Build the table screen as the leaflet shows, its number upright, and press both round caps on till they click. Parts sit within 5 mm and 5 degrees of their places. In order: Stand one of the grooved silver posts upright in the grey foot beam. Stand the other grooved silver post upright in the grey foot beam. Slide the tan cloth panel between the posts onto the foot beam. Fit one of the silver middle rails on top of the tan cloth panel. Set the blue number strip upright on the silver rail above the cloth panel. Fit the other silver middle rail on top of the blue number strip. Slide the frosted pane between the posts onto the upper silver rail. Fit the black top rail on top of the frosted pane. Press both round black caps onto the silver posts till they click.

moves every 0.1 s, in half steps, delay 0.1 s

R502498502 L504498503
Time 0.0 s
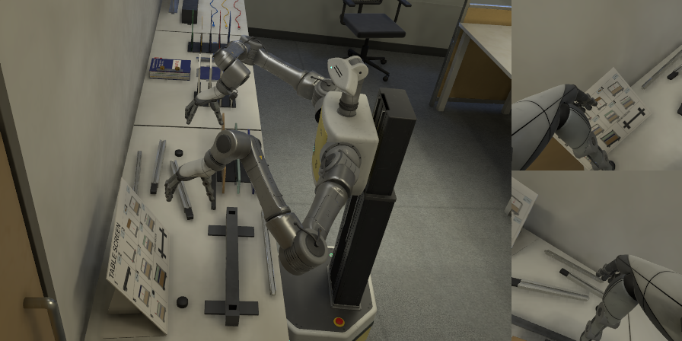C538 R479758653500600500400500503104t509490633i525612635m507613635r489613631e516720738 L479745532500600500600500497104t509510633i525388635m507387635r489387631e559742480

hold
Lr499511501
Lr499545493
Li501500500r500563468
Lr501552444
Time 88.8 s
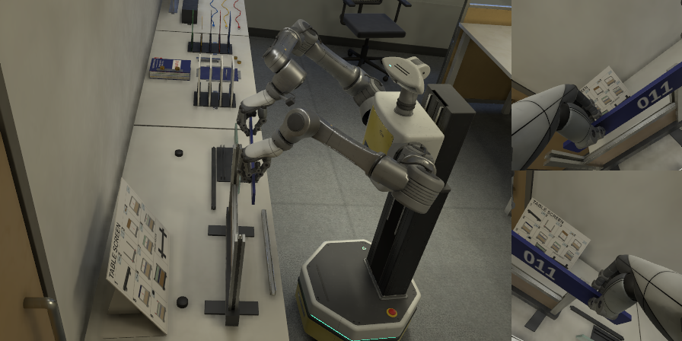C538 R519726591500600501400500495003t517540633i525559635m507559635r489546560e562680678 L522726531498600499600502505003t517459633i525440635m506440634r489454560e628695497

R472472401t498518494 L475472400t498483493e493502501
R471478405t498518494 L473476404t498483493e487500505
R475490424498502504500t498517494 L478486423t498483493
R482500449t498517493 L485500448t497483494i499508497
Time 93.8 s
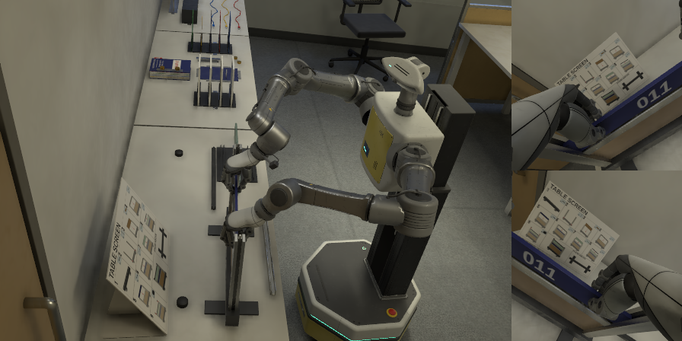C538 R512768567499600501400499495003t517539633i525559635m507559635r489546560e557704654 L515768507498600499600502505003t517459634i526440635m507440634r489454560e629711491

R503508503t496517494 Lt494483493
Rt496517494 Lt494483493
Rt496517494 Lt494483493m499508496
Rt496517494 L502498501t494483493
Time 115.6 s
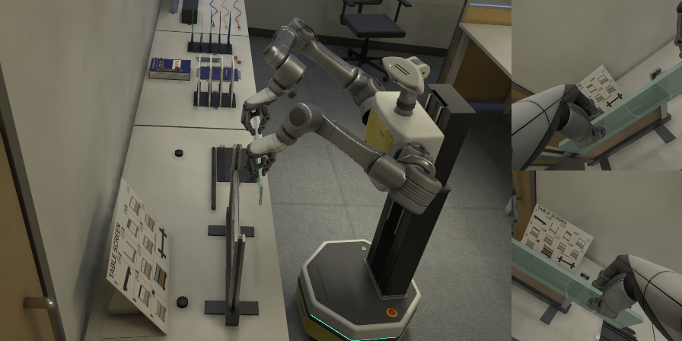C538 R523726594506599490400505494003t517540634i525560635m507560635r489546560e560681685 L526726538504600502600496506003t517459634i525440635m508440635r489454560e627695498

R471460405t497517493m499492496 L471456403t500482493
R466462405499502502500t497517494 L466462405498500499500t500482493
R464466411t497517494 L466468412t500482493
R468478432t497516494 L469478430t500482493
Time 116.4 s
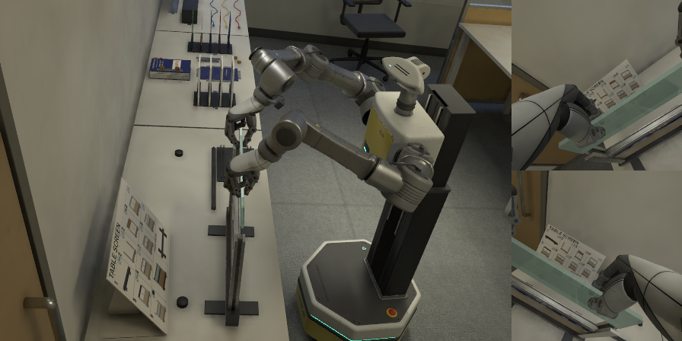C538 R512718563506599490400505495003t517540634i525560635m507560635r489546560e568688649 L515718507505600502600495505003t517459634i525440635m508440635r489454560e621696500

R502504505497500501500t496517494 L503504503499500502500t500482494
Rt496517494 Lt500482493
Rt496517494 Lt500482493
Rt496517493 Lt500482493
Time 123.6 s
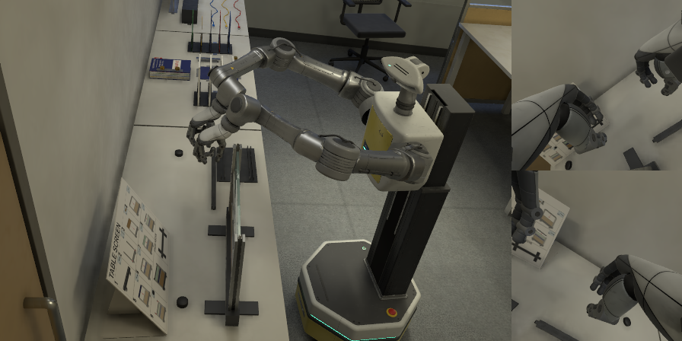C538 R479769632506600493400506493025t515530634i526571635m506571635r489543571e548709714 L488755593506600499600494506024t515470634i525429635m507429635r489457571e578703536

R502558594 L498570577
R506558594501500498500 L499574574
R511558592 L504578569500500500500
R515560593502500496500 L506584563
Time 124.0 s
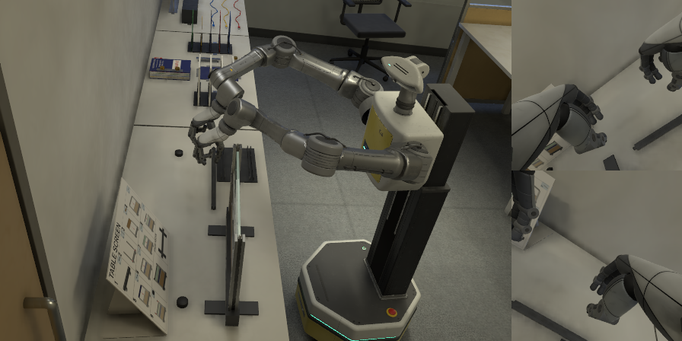C538 R479782653507600493400506493025t515530634i526571635m506571635r489543571e552715731 L487771610508600499600492506024t515470634i525429635m507429635r489457571e570711546

R520562591 L508588558500500500500e472550547
R522564585 L511592552501500498500e473552547
R527568581501500498500 L515596547e479556539
R527570574 L516600539500500500500
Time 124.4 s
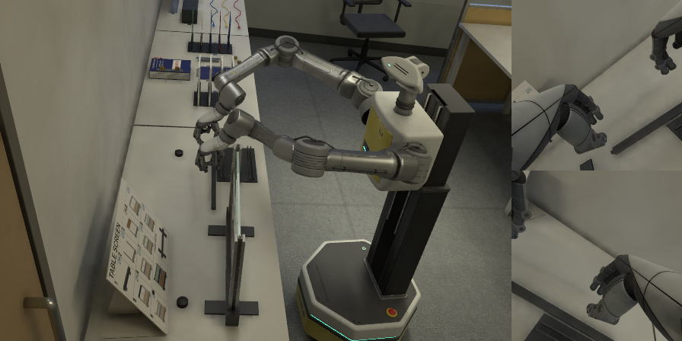C538 R483796673508599494401508493025t515530634i526571635m506571635r489543571e558721745 L489791622509600499599491506024t515470634i525429635m507429635r489457571e565722555

R524574560503500499500 L514600528
R521572543503500499500 L512592518500500500500
R515564521 L509576508
R506548507501500498500 L504554502e496536516
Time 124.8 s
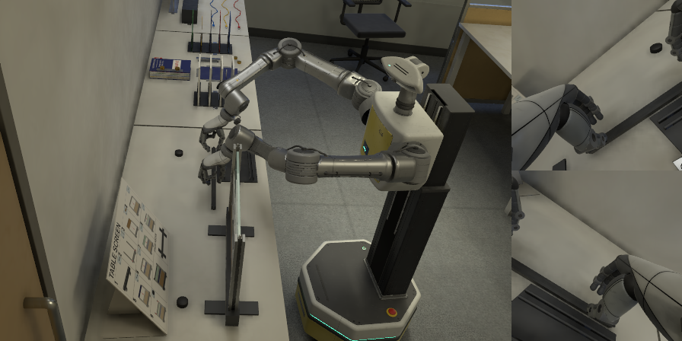C538 R487813685509599495401509493025t515530634i526571635m506571635r489543571e561728751 L491812628510599498599490507024t515470634i525429635m507429635r489457571e562735559

R503524499 L503526499e496518509
hold
hold
hold
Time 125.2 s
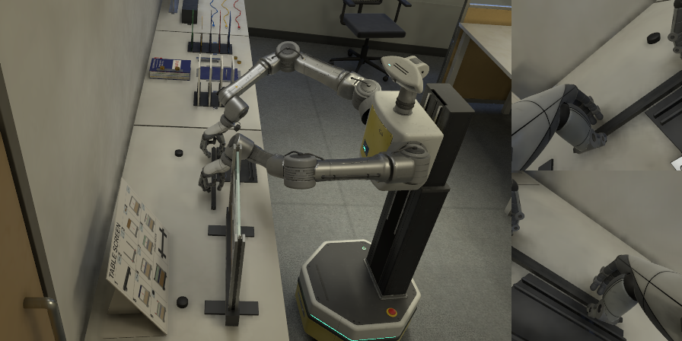C538 R487818685510599495401510493025t515530634i526571635m506571635r489543571e560729750 L491818629510600499599491506024t515470634i525429635m507429635r489457571e562737560

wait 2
R503498499
L503498497
R504498495 L502498494
R502498494 L503498493
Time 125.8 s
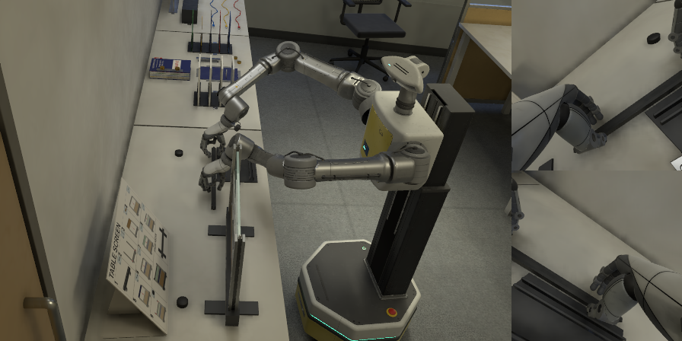C538 R487818685510599495401510493025t515530634i526571635m506571635r489543571e560729750 L491818628509600499599491506024t515470634i525429635m507429635r489457571e562737560

hold
hold
hold
R502510501499498502500 L502514501500498500500
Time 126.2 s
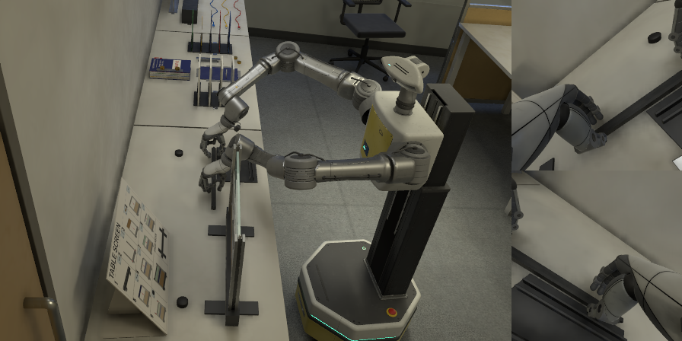C538 R487818685510599495401510493025t515530634i526571635m506571635r489543571e560729750 L492818628509600499599491506024t515470634i525429635m507429635r489457571e562737559

R502524501t500501500i500499500m500498500 L501528503t500499500i500502500m500502500
R503528499t501504500i500495500m500495500 L501530503t501496500i500505500m500505500
R501520498t501508500i500492500m500492500 L500522500t501493500i500506500
R503510499t501509501i500495500m500495500 L503512497t501492501i500505500m500505500
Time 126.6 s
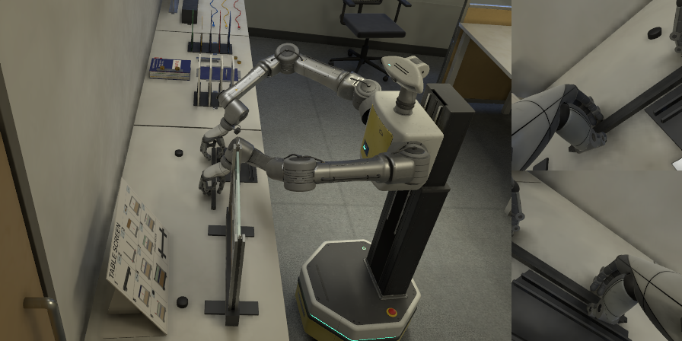C538 R487823685510599495401509492019t516532634i526568635m506568635r489543571e559732749 L491823628510600499599490507019t516467634i525432636m507432635r489457571e562741561

R505502498t500498500i500499500m500495500 Lt500502500i500506500m500505500
Rt500506497i499497498m500497498r500500499 Lt500497498i500503499m500502499
Rt501515494i498492497m500493496r500500497 Lt501487495i499506497m500505497r500499498
Rt502522492i498490496m500491495 Lt502478493i498507497m500507496r500500497
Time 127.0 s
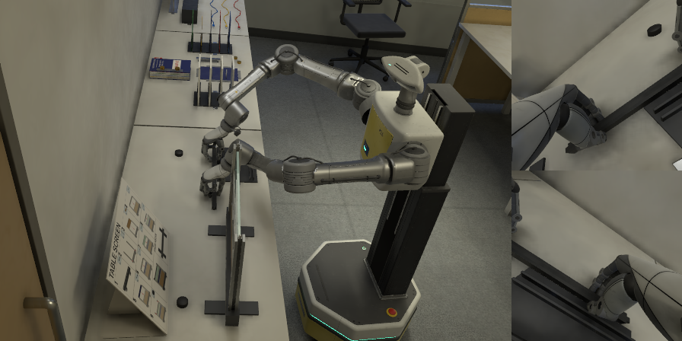C538 R487824685509599495401509492014t516534634i525565635m507565635r489543571e559732749 L491824628510600499599491507015t516467634i526436636m507435635r489457571e562742561

Rt502521493i499491497r500500497 Lt502478493i498508497r500500497
Rt502520493r500500497 Lt502479493i499509497m499508496r500500497
Rt501519493r500500497 Lt502480493i499510497m499509496r500500497
Rt501519493r500500497 Lt502480493r500500497
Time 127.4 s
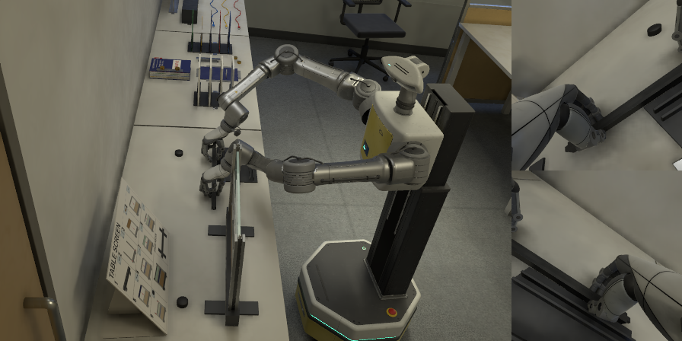C538 R487824685509599495401509492013t516535633i526564635m507564635r489543566e559732749 L491824628510600499599491507013t516464634i526435635m507435635r489456567e562742561

Rt501519493r500501497 Lt502480493r500499497
Rt501519493r500501497 Lt502480493r500499497
R503494499t501519494 L503494499t502480493r500499497
R501478498t501519494r500501498 L503478499t502480493
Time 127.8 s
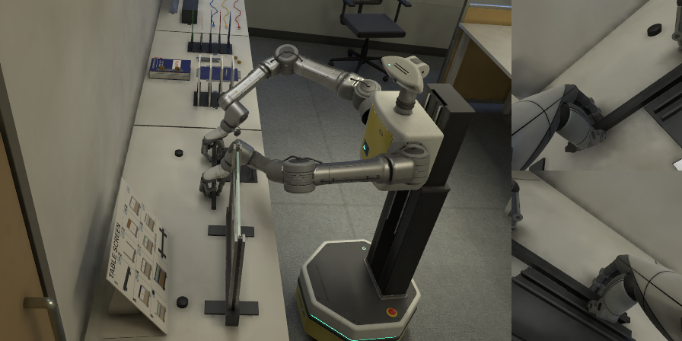C538 R487824685509599495401509492013t516536633i526565635m507565635r489544563e559732749 L491824628510600499599491507013t516464634i526435635m507435635r489455563e562742561

R501458498t501519493 L501458498t502480493r500499498
R502436494t502519493r500501499e500490500 L500436496t502480493e500458500
R498418490t502519493r500502499e503462497 L498418490t502480493r500498499e502448494
R493404480t501519493 L493404480t502480493e505444487
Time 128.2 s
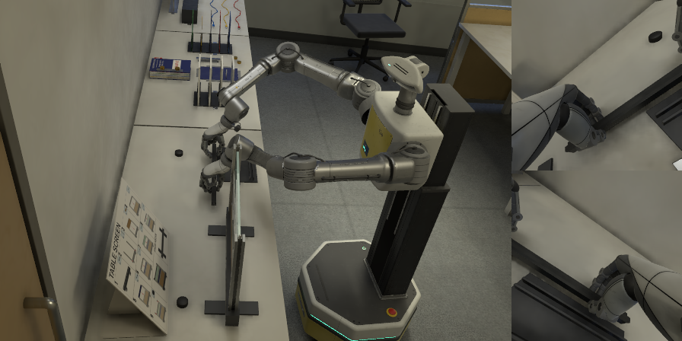C538 R487814685509599495401509493013t516536633i526565635m507565635r489545561e561726750 L491814628509600499599491507013t516464634i526435635m507435635r489454560e563733559

R490394467t501519494m499491496 L489396469t502480493e510440482
R489394459t501519494 L489394460t502480493e514438478
R490396452t501519493 L488396451499500502500t502480493
R491400444499500502500t502519493 L488400445t502480493
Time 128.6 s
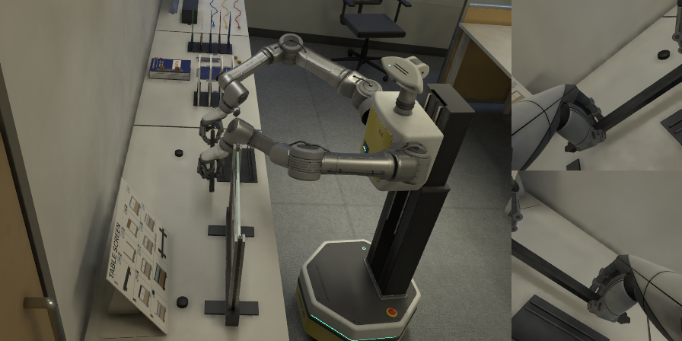C538 R484792678509599495401509493013t516535634i526565635m507565635r489547560e560716746 L488792621509600499599491507013t516464634i526435635m507435635r489453560e566719553

R492402438t502519493 L492402438t502480493
R494406432t501519493 L494406432t502480493
R499410426t501519493 L496410427t502480493e526456463
R500416422502502501500t501519493 L500416422t502480493e530460460
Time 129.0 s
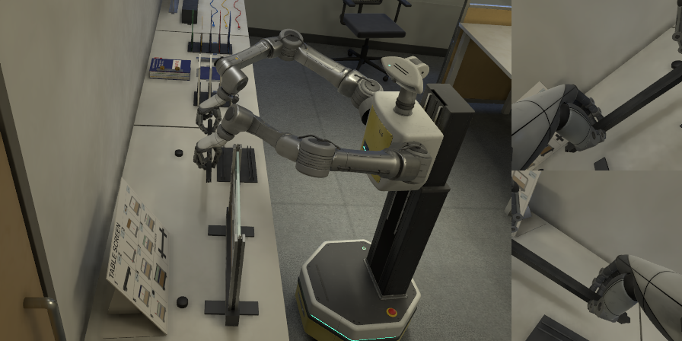C538 R482772664509599494401508493013t516536633i526565635m507565635r489547560e557709736 L486772607508600499599492507013t516464634i526435635m507435635r489453560e572709544

R504420419t501519493 L504418419499502502500t502480493e531466459
R508424414501500503500t501519494 L507424416t502480493e533472458
R511428411t501519494 L511428413t502481493i498510496e535474458
R517430409499500502500t501519493 L515432409t502481493e538478455
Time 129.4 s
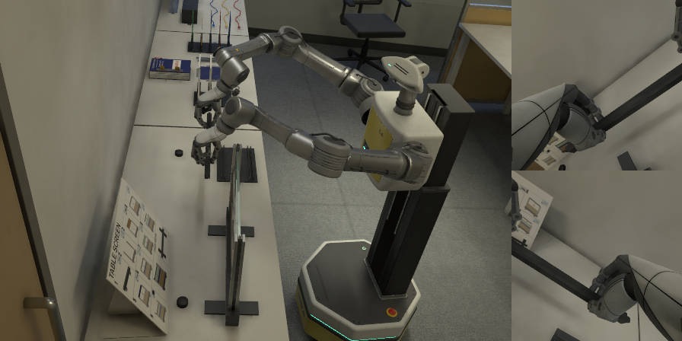C538 R483755646508600495401508493013t516536633i526565635m507565635r489547560e553701721 L486755589508600498600493506013t516464634i526435635m507435635r489453560e580702533

R519434408t501519493 L517436407t502480493
R523442405t501519493 L520440406500500500500t502481493
R525446404499500502500t501519493 L523444403t502481493
R529450401t501519493 L528450403499500502500t502481493e545488456
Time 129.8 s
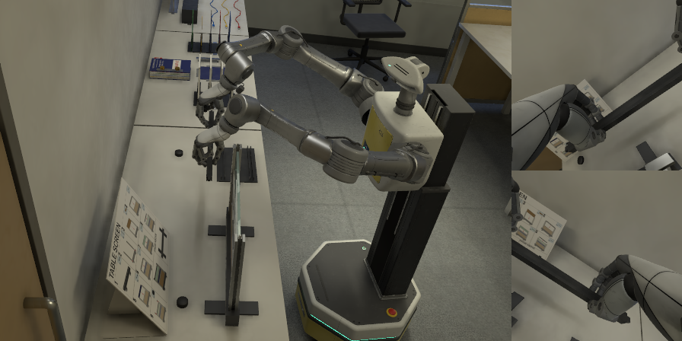C538 R487742626508600495400507494013t516536633i526565635m507565635r489547560e552694704 L490742569507600499600493506013t516464634i525435635m507435635r489453560e590698522

R532454403t501519493 L532454403t501481493
R537458403499500502500t501519493 L535456402t501481493
R539462402t501519493 L537460403500500500500t501481493
R541466402499502502500t501519494 L541466402t501481493
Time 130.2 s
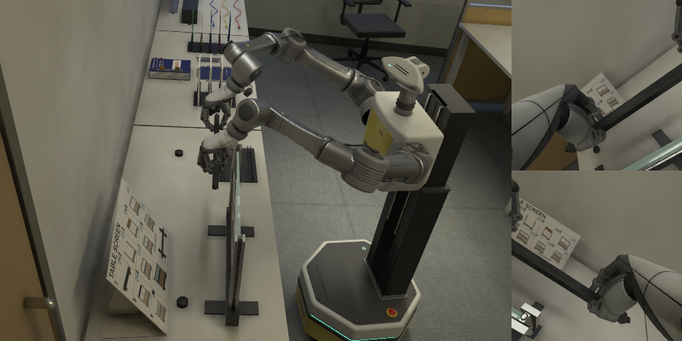C538 R493732604507600495400506494013t516536633i526565635m507565635r489547560e555690685 L497733547506600499600494506013t516464633i525435635m507435635r489453560e601696512

R543472403t501519494 L543472403t501481493e550498465
R548476403499500502500t501519493 L545476404499500502500t501481493
R550480406t501519493 L549478405t501481494
R552486409499500502500t501519493 L550484408t501481494
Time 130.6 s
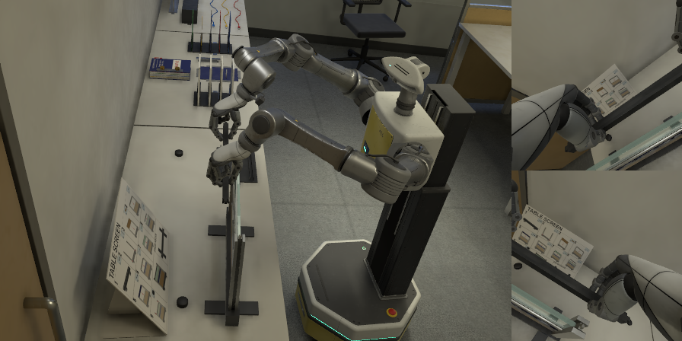C538 R503727582506600495400506494013t516536633i526565635m507565635r489547560e560688664 L506727525505600499600495506013t516464633i525435635m507435635r489453560e614697503

R548492418t501519493 L546492417t501481493
R535504443499500502500t501519493 L535502443t501480493
R522514468t501519493 L521510470t501481493
R510520491499500502500t501519493 L508518492t501481493
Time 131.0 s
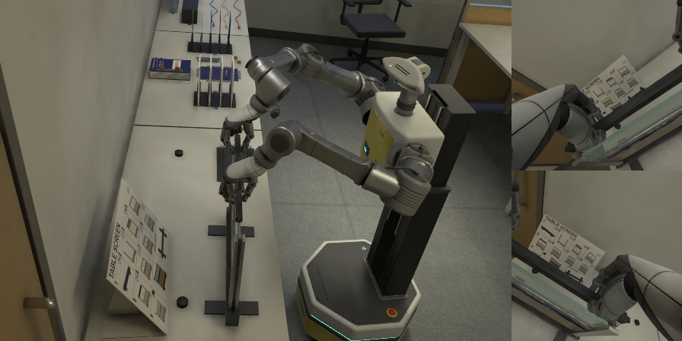C538 R511727566505600495400505495013t516536633i526565635m507565635r489547560e565689652 L514727509505600499600495506013t516464634i525435635m507435635r489453560e622699498

R504520502t501519493 L503518503t501481493e503504497
R503510503t501519493 L503510503t501481493
R506502502t501519493 L504500502499500502500t501481493
Rt501519493 Lt501481493
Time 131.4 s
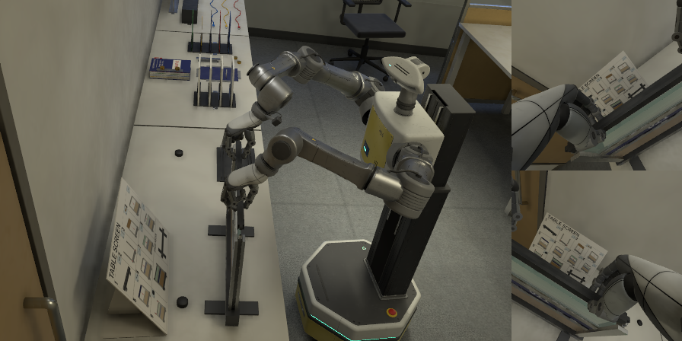C538 R512730565505600495400505495013t516536633i526565635m507565635r489547560e565690652 L515731508505600498600495506013t516464634i525435635m507435635r489453560e623700497

Rt501519494 Lt501481494
Rt501519494 Lt501481494
Rt501519493 Lt501481493
R502498505t501519493 L501498507t501480493
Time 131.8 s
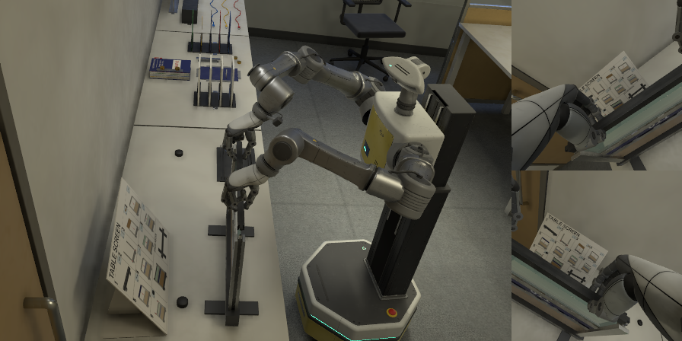C538 R512730565505600495400505495013t516536634i526565635m507565635r489547560e565690652 L515731508505600498600495506013t516464634i525435635m507435635r489453560e623700497

R501498509t501519493 L501498509t501480493
Rt501519493 Lt501481493
Rt501519493 L502496505t501481493
Rt501519493 L503496503t501481493
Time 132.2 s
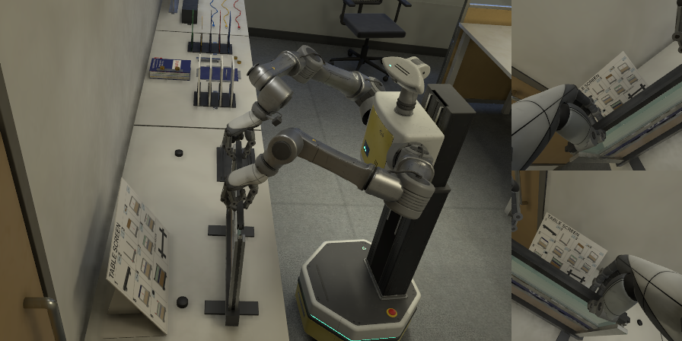C538 R512730566505600495400505495013t516536633i526565635m507565635r489547560e564690653 L514731509505600498600495506013t516464634i525435635m507435635r489453560e623700497

Rt501519493 Lt501481493
Rt501519493 Lt501481493
R503502503t501519493 L502502505t501481494
R502508505499500502500t501519493 L502508505t501481494
R503512503t501519493 L502512505501500503500t501481493
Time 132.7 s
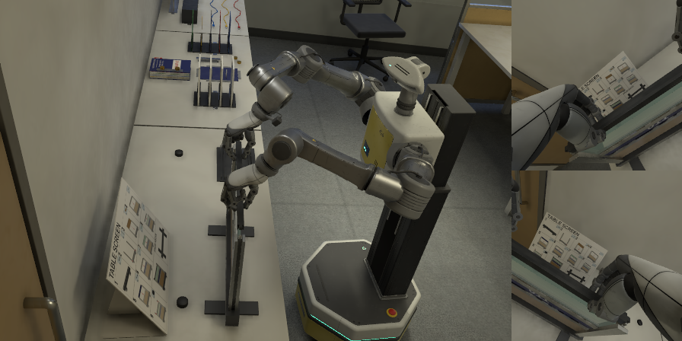C538 R512731566504600495400504495013t516536633i526565635m507565635r489547560e564690653 L514732509505600498600495505013t516464634i525435635m507435635r489453560e623700497

R503514503t501519493 L503514503t501480493
R506518502t501519493 L503518503t501480493
R503522503t501519493 L503522503t501481493
R503524503t501519493 L503522503t501481493
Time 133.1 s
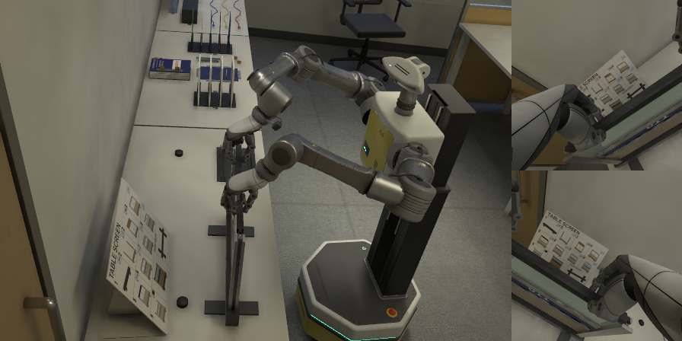C538 R512736566504600495400504495013t516536633i526565635m507565635r489547560e563691654 L515736509504600499600496505013t516464634i525435635m507435635r489453560e624702496

R503522503t501519493 L503520503t501481493
R503512503t501519493 L503512503t501481493
R503502503t501519493 L503502503t501481493
R503498503t501519493 Lt501481493
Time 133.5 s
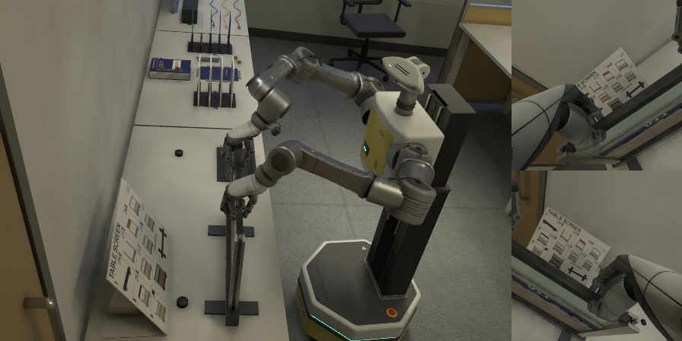C538 R512739566504600495400504495013t516536633i526565635m507565635r489547560e562692655 L515740509504600499600496505013t516464634i525435635m507435635r489453560e625703495

Rt501519494 Lt501481493
Rt501519494 L501496503t501481493
Rt501519493 Lt501481494
Rt501519493 Lt501481493
Rt501519493 Lt501481493
Rt501519493 Lt501481493
R504496502t501519493 L504496502t500481493
Rt501519493 Lt500481493
R504498502t501519493 Lt500481493
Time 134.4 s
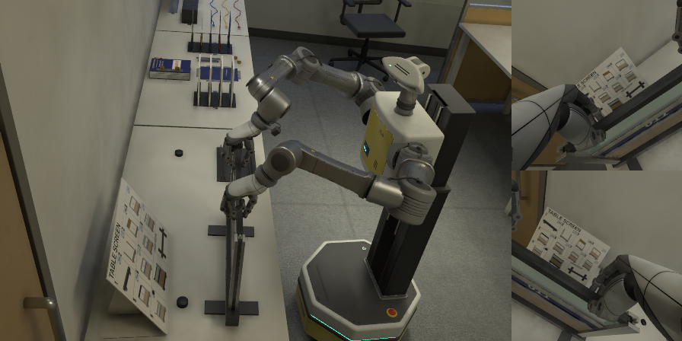C538 R512739566504600495400504495013t516536633i526565635m507565635r489547560e562692655 L515740509504600499600496505013t516464633i525435635m507435635r489453560e625703495

Rt501519493 Lt500481493
R503498503t501519493 Lt500481493
R503498503t500511497i499495499m499495498 L503498503t500489497i499505498m500505498
R503500503t500501500i500499500m500499500 Lt500499500i500501500m500501500
Rt500499500i500501500m500501500 L503498503t500501500i500499500m500499500
R503498503
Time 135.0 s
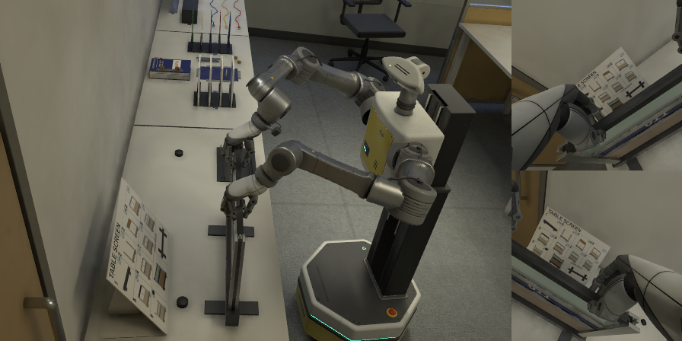C538 R512739566504600495400504495015t516534634i526565635m507565635r489547560e562692655 L515740509504600499600496505015t516466634i526434635m507434635r489453560e625703495

R503486503t500500499i500501500m500501500 L501486503t500500499i500499500m500499500
R503464503i500501500m500501500 L501464503t500501500i500499500m500499500
R502450505t500498500i500503500m500502500 L503446503500502500500t500502500i500498500m500497500
R502452512t499494501i500507500m500507500r500499503 L505440504500506500500t499506500i500493500m500493500r500502503e487480514
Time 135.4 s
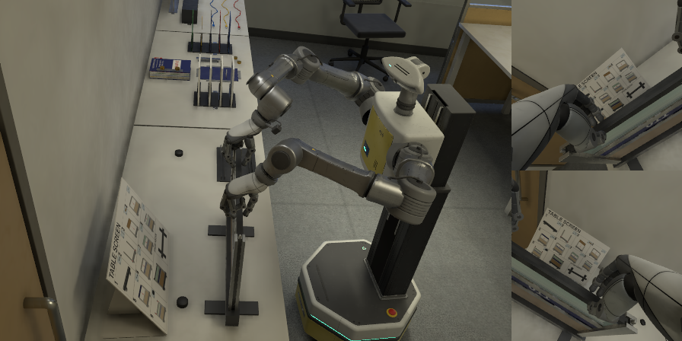C538 R512735566504600495400504495017t516534633i526567635m507567635r489547560e563690654 L515735509504600499600496505018t516467634i526433635m507433635r489453560e624701496

R493462527t498490501i500510500m500510500r500499505 L506446502500512500500t498509500i500490500m500490500r500503507
R481476555502500501500t498488500i500511500m500512500r500499506 L506460500500520500500t498511500i500488500m500489500r500503507
R471490579502498501500t498489500i500510500m500510500r500499506 L506478500502526501500t498510500i500490500m500490500r500501506
R464504596t499494500r500498505 L506492500501528503500r500500504
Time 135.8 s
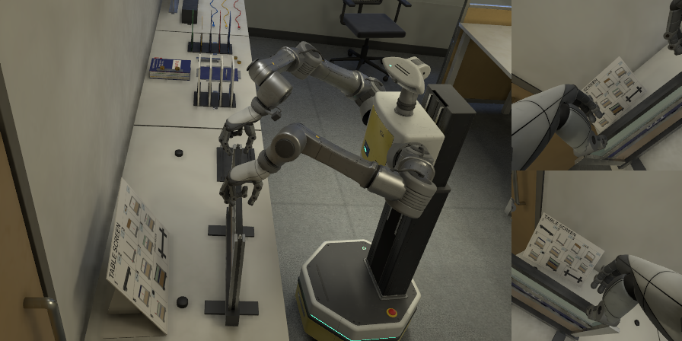C538 R509728574504600496400503494040t514522634i526579635m507579635r489546566e561687663 L516725509503600499600497494040t514477634i526421635m507421635r489456567e623699498

R459512602502498501500m500503500r500498504 L508500501501528503500r500500503
R456518603 L507502503502526501500
R455522601 L506504507502524501500
R452526599503500499500e482516573 L505504509502522501500r500500501
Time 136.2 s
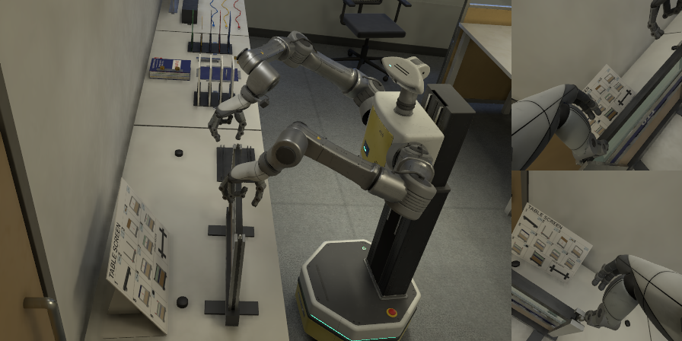C538 R500731595503600496400503493049t513518634i526583635m507583635r489543571e555688683 L516726509502600500596498473049t513482634i526417635m507416635r489456571e623701497

R450528598503498499500e486518568 L504502510502520501500
R451528596 L504500510502518501500
R451532596502498501500 L502502510502518501500
R451530595 L502502512502516501500
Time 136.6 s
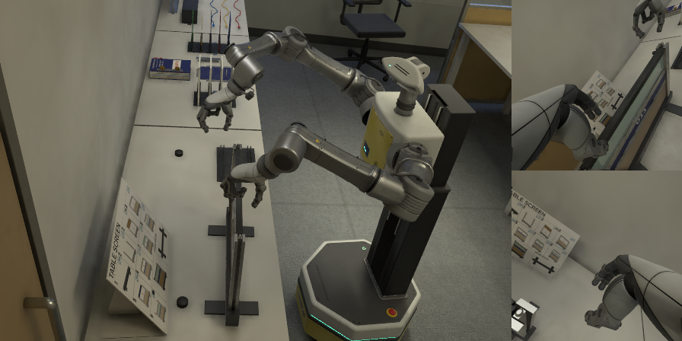C538 R488738616503600498400503492049t513518634i526583635m507583635r489543571e553692699 L517727511501600501591499459049t513482634i526417635m507416635r489456571e622702497

R459528582502500501500 L502504510502512501500
R472520562 L503504508500508500500
R484510537502500501500 L505504504500506500500
R495504517
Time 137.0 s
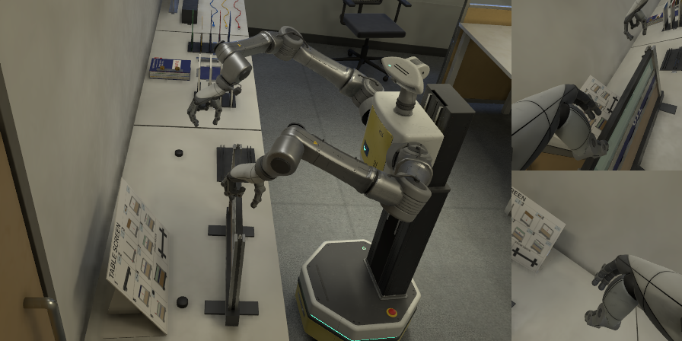C538 R480744632503600499400503492049t513518634i526583635m507583635r489543571e552696708 L517728512501600501587500452049t513482634i526417635m507416635r489456572e621703497

hold
hold
hold
B501502499
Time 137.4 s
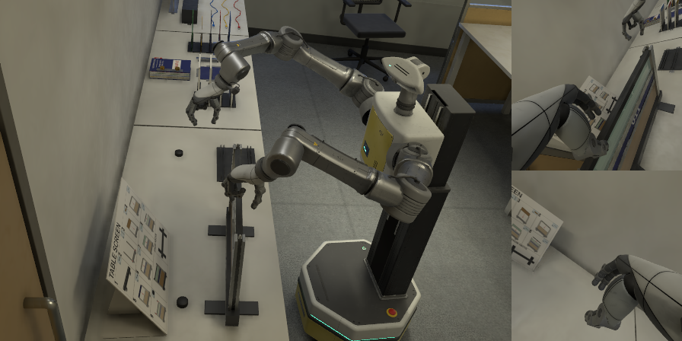C538 R479744633503600499400503492049t513518634i526583635m507583635r489543571e552696709 L517728512501600502587500451049t513482634i526417635m507416635r489456572e621703497

B507509494
B515520487
B522531480
B528540475
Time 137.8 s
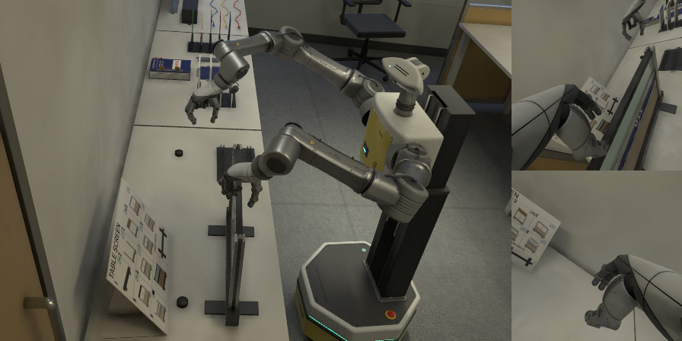C538 R477743633503600499400502494049t513518634i526583635m507583635r489543571e550697704 L511727511501600501586500449049t513482634i526417635m507416635r489456572e611703490

B534546471
B537549469
B537549468
L503496505 B535547469
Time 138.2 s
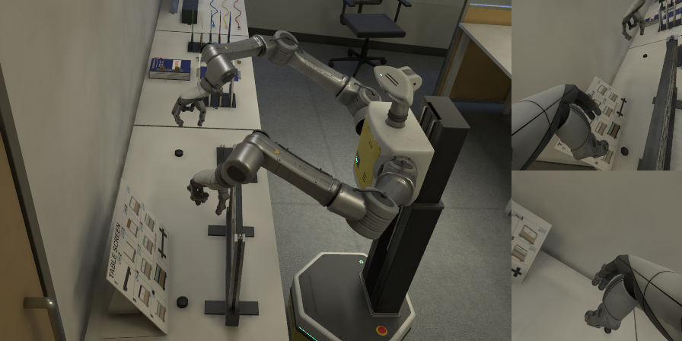C538 R464744626503600499400503503049t513518634i526583635m507583635r489543571e544697692 L487729502501600502581500441049t513482634i526417635m507416635r489456572e586703473

B532543472
B526536477
B519527483
B512516489
